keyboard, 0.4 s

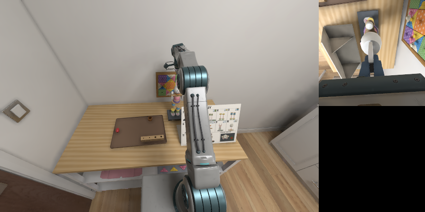R 155 450 707, 20 98 1, -7 1 100, 7. Base. Camera 1562, 0 70 72, 100 0 0

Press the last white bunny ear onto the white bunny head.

> f3 s1 x7
